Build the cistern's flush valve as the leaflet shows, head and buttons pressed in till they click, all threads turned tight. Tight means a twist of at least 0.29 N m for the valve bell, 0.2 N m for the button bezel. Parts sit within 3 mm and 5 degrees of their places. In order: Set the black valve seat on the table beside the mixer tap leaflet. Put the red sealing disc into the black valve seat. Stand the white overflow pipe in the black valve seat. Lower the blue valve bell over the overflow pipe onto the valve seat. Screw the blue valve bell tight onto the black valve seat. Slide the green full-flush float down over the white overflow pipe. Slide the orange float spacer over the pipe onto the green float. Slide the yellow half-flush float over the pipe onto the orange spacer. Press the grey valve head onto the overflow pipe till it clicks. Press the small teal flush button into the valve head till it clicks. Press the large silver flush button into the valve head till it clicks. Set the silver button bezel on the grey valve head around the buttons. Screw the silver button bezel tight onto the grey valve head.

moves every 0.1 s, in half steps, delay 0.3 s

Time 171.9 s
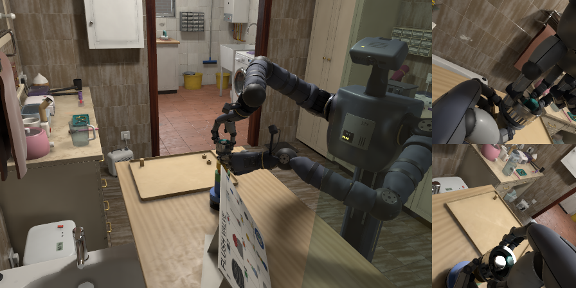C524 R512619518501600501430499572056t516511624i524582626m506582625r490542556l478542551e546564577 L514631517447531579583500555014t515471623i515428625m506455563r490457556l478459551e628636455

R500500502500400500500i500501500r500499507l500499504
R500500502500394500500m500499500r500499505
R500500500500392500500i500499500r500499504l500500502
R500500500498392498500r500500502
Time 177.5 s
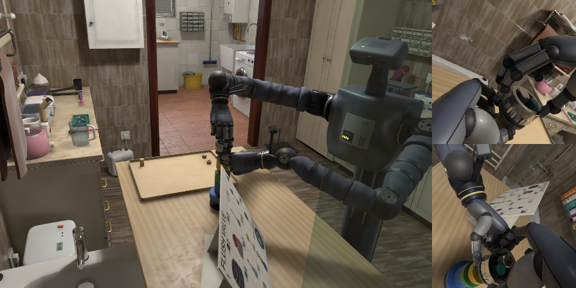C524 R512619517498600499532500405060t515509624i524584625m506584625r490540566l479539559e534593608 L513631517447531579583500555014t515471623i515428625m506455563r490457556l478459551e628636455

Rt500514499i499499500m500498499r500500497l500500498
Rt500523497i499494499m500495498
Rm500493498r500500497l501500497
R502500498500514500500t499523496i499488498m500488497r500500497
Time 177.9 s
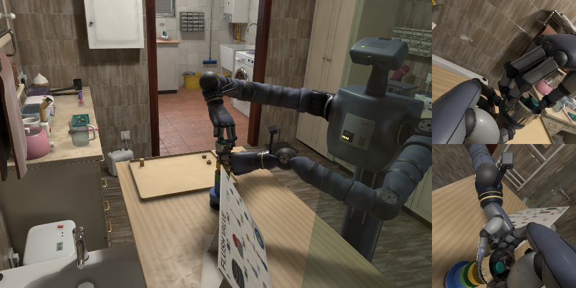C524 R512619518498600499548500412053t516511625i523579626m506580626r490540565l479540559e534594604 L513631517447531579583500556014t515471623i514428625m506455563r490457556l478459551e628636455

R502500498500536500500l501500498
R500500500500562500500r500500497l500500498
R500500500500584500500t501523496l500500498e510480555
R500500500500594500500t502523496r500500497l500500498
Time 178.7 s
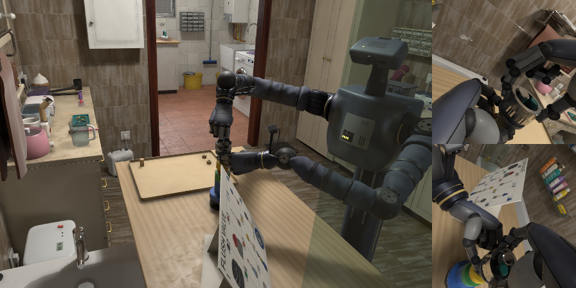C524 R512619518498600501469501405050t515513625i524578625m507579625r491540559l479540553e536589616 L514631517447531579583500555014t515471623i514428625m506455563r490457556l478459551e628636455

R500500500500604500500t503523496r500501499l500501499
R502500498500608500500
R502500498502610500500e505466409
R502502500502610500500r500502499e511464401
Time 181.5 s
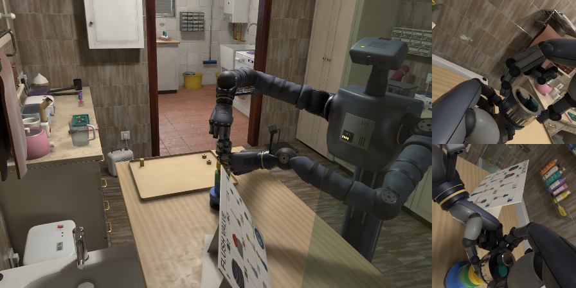C524 R512619517498600500494500400052t516511625i524577626m507579626r490540566l478539559e537583616 L513631517447531579583500555014t514471623i515428625m506455563r490457556l478459551e628636455

Rt500520497i499492499m499492498
Rt499522496i499489498m499487497r500500497
R500500498500512500500m500486497r500500497l500500498
R500500498500530500500t500522496l500500498
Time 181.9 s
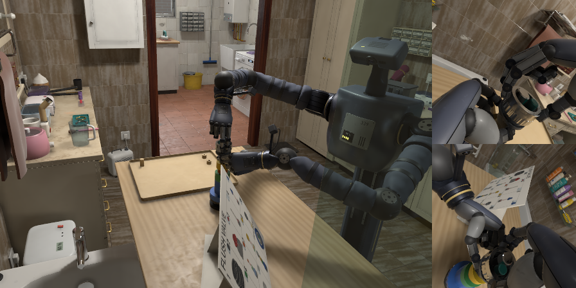C524 R512619518498600500496500400051t516513624i523579625m506580625r491540563l479539557e537584616 L514631517447531579583500556014t514471623i515428625m506455563r490457556l478459551e628636455

R500500500500552500500r499500497l500501498
R500500500500572500500t501523496i499491499l501501498
R500500500500584500500r500501497l500501498e511460494
R500500500500592500500
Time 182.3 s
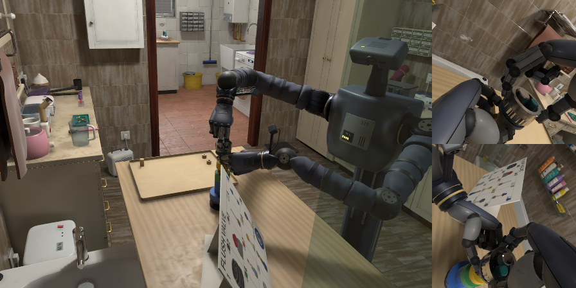C524 R512619517498600500474500404050t515513624i524577625m507579625r490540560l479540555e538582617 L514631517447531579583500555014t514471623i515428625m506455563r490457556l478459551e628636455

R500502498500596500500r500501498l500500498e509454457
R500502498500598500500 Lt506462482
R502502500502598500500
R502502500502588500500r500501499l500501499e510466422
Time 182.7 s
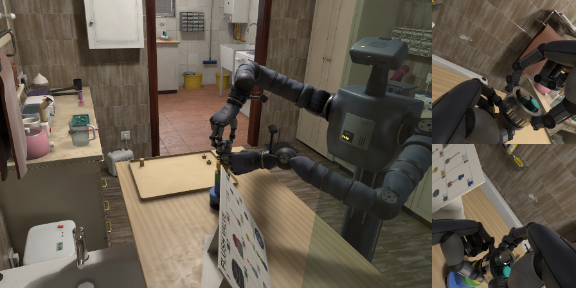C524 R512620518499600501425500434050t515513624i524577625m507579625r490541558l479541553e540575615 L514631517447531579583500555014t514471623i515428625m506455563r490457556l478459551e628636455

R502502500502572500500
R502502502502560500500
R502502502502550498500t506522497m499486497r499502499
R502502502502536498500
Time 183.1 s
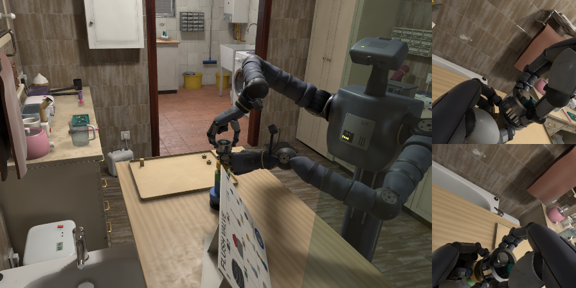C524 R512620517499600501400499497050t513513624i524577625m507580625r490541557l478541551e541567601 L514631517448531580584500555014t514471623i515429625m506455563r490457556l478459551e628636455

R502502500502526498500
Rt509522497m498485497
R504502501
hold
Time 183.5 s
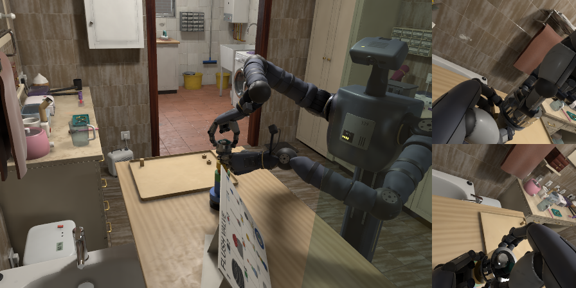C524 R512620518499600502405499531050t511514624i524577625m507580625r490543556l478542551e543565590 L514631517448531580584500555014t513471623i515429625m506455563r490457556l478459551e628636455

hold
R502502500500496498500t509526495i498488498m499483496e503494503 L498502498t506470488i506538485
R502500500500488498500t510538489i497482496m499477493 Lt502490497i502514497
R504500499500484498500t510540488i497481496m499477493 L498500498t500501500i500499500
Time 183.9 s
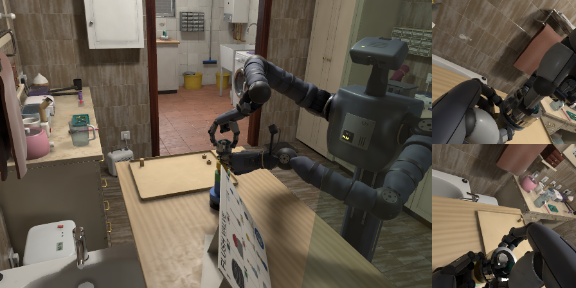C524 R512620518499600502405499532050t513514624i524578625m507580625r490543556l478542551e543565589 L514631517448531580584500554014t513471623i515429625m506455563r490457556l478459551e628636455

R502500500500484498500t508541488i498479496m499476493 Lt499502500i499497500
R502504500500490498500 Lt500502500i500496500
R502508500t502540487 L500500502t500503500i500496500
R502514500 Lt501515500i500489500m500501505r500502503l501501504
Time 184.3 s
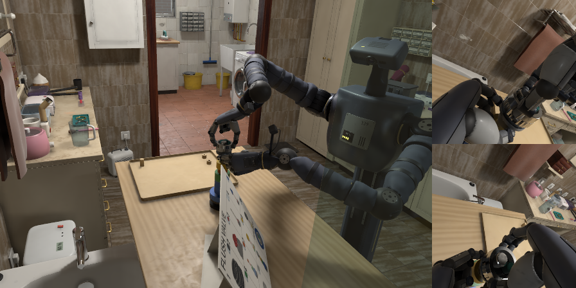C524 R512620518499600502402499521049t519514624i523578625m506579625r490543556l478542551e543565592 L514631516448531580584500555017t513474623i515427625m506455563r490457556l478459551e629636455

R502518500t499532492i499484497m500484495 Lt502517501m500502507r500503504l500501503
R500510500t499511499i499495499m500494499 Lt502512501i500495500m500502508r500502507l501502506
R498502500t500499500i500501500m500501500 Lm500500506r500500504l500501503
R498500500t500498500i500502500m500502500 Lm500499504r500500503l500500503
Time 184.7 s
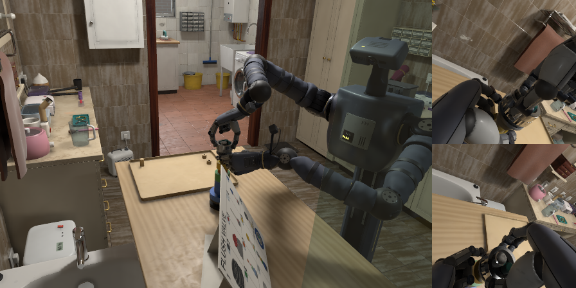C524 R512620517499600501402498520049t521514624i524577625m506578625r490543556l478542551e542565593 L514631517447531579583500555034t514486624i515417626m506457567r490459559l478460553e629636455

Rt500497500i500503500m500503500 Lt500499500m500499503r500500502l500500502
Rt500497500i500504500m500504500 Lr500500502l501501502
Rt497492500i500509500m500509500r500498504l500499504 Lr500500502l501500502
Rt496495500i500507500l500499503 L500500500r500500502l501500501
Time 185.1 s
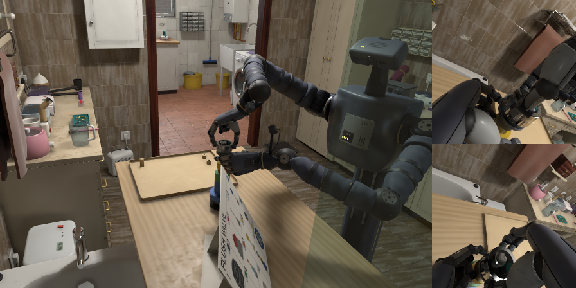C524 R512620517500600501402499520054t521510624i524580625m506580625r490543556l478542551e542565593 L514631517447531579583500555039t515490624i515417625m506457573r490459563l478460557e629636455

R500500500t495497500i500504500m500504500r500498507l501498506 Ll500500501
Rt497501500r500500504l501499503
R502498500t498501500r500500504l500500503 L502500500
R500486500l500500502 L507496492
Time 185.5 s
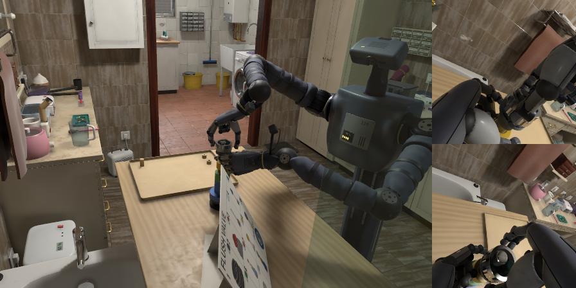C524 R512620518500600501402500520068t517505625i524588625m506588625r490541560l478540555e542565593 L514631517447531579583500555038t515490624i515417625m506457574r490459566l479461559e629636455

R500472500r500500502l501499502 L512492481
R501446504496496499500r500500502l501499502 L520488469
R502422508492488500500e513474532 L528484459
R501412524484476500500r500499501e511480569 L533480456
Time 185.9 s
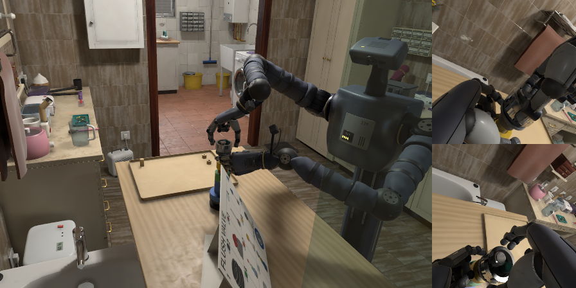C524 R512617518500600501402500520067t516505624i524588625m506588625r490541564l478539558e543564593 L515630515447531579583500555038t515490624i515417625m506457574r490459566l479461560e630636454

R501414543473466498500e504502603 L537478453
R500426564469460499500e503524628 L543474454
R501440578467458499500e509544635 L549468454
R501454580471464498500e514552620 L559464452
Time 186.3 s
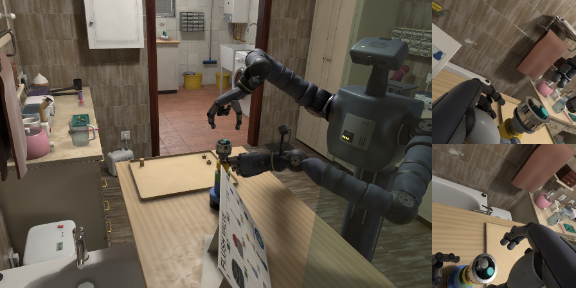C524 R512599522502599489400502503067t516505624i524588625m506588625r490540566l479539559e545561607 L522626504447530579583500556038t515490624i515417625m506457574r490459566l479461560e638632445

R501466571479472498500 L567460449
R503476551487482499500 L568460446
R502488530 L565462449e568462465
R501496512 L551470462e556466474
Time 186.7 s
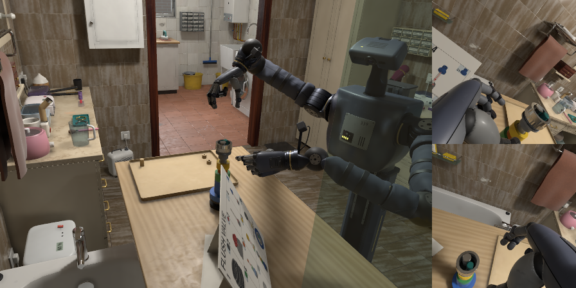C524 R513588538508595469403500475067t516505624i524588625m506588625r490540566l479539559e548572634 L535618494447531579583500556038t515490624i515417625m506457574r490459566l479461560e651627436

L534482476
R498500500 L516490488
hold
hold
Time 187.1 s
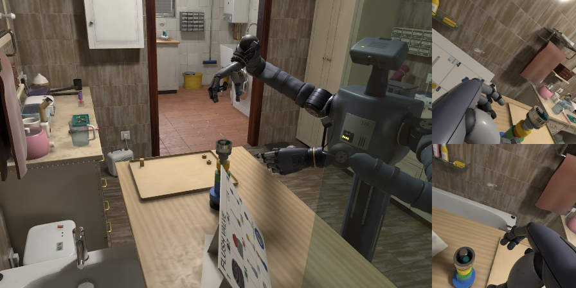C524 R513586542509594468404500472067t516505624i524588625m506588625r490540566l479539559e549574637 L546612485447531579583500556038t515490624i515417625m506457574r490459566l479461560e663620430

hold
hold
hold
hold
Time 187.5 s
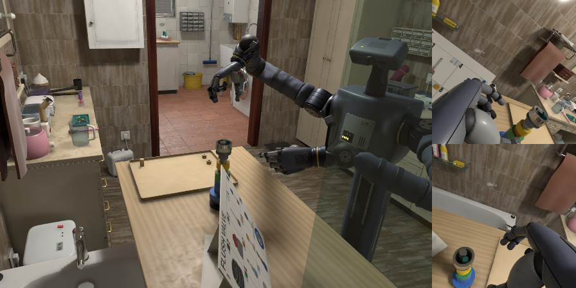C524 R513586542509594468404500472067t516505624i524588625m506588625r490540566l479539559e549574637 L547611485447531579583500555038t515490624i515417625m506457574r490459566l479461560e664620430

hold
hold
hold
hold
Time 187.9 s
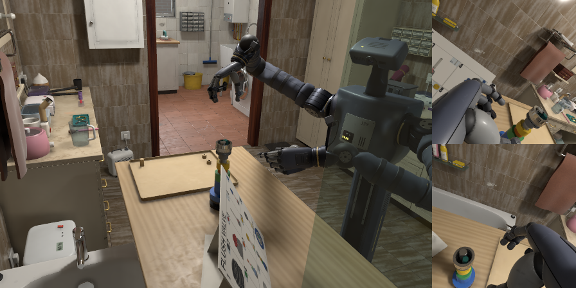C524 R513586542509594468404500472067t516505624i524588625m506588625r490540566l479539559e549574637 L547611485447531579583500555038t515490624i515417625m506457574r490459566l479461560e664620430

hold
hold
hold
hold
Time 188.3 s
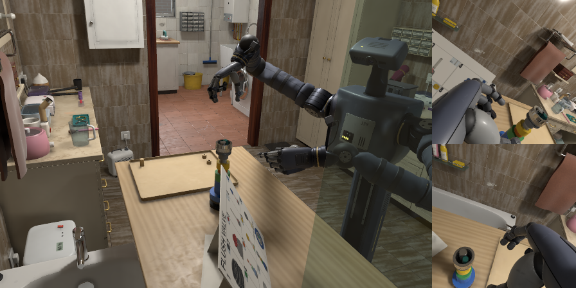C524 R513586542509594468404500472067t516505624i524588625m506588625r490540566l479539559e549574637 L547611485447531579583500555038t515490624i515417625m506457574r490459566l479461560e664620430

done
